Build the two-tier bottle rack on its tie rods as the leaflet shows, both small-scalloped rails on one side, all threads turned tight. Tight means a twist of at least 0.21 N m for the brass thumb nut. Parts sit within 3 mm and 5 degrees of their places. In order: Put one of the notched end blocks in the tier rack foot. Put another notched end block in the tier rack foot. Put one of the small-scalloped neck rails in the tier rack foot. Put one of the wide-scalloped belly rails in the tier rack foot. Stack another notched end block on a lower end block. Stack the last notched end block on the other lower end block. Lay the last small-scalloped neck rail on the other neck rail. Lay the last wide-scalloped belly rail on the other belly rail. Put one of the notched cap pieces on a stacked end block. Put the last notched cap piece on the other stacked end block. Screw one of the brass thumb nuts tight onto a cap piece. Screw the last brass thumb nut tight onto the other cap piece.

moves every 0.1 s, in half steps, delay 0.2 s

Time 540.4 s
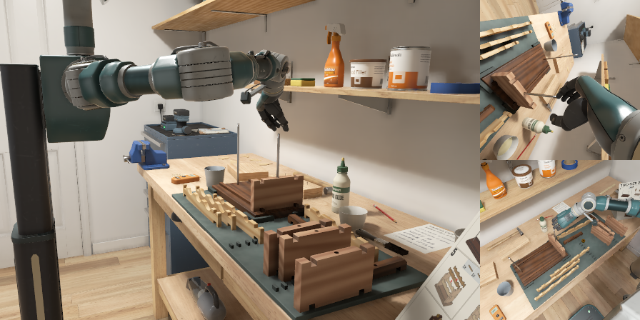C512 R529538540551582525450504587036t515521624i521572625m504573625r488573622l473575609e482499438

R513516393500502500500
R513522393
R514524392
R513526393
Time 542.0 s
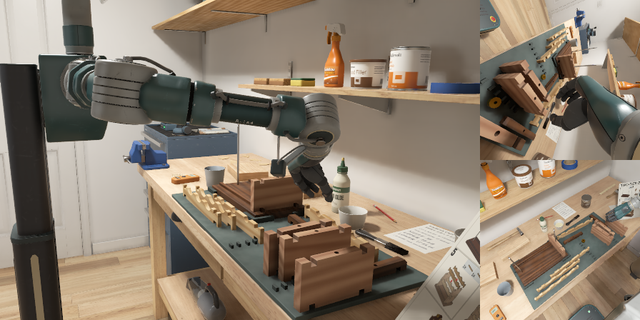C512 R541563449549583527451501587036t515521624i521572625m504573625r488573622l473575609e453506411

R507550429500500500500e540510524
R505544448
R504530472
R497522490
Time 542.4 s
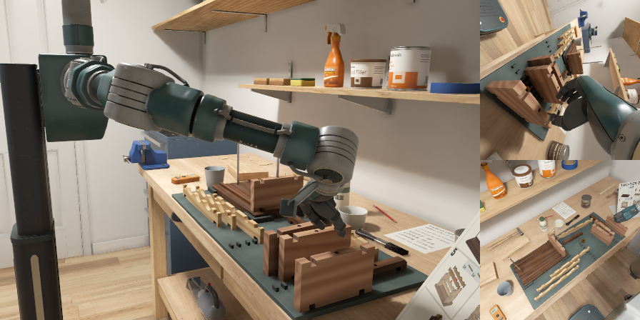C512 R544573431549583528451500587036t515521624i521572625m504573625r488573622l473575609e458508414

R496510499
hold
hold
hold
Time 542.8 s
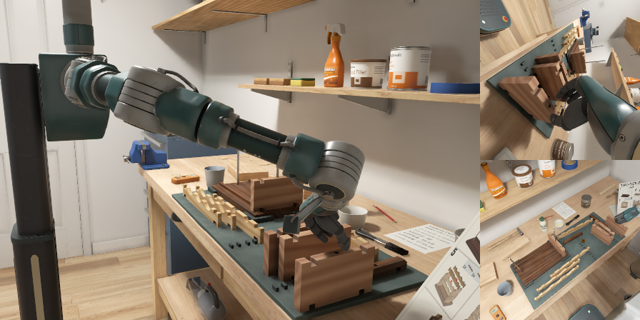C512 R544578428549583527451500587036t515521624i521572625m504573625r488573622l473575609e461510416

hold
R495514503500502500500
R493532505
R495542503e514526514
R496544502e516536515
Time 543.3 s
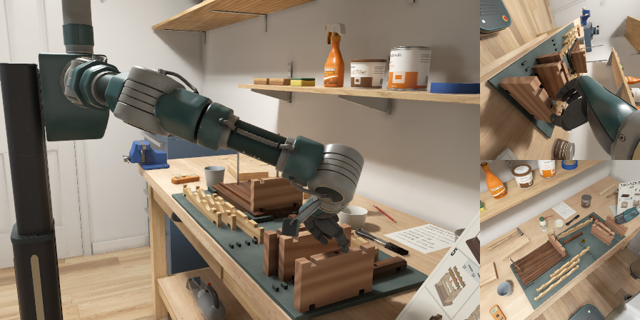C512 R544580429549583527452500588036t515521624i521572625m504573625r488573622l473575609e461510416

R496542502
R496532502
R496516502
hold
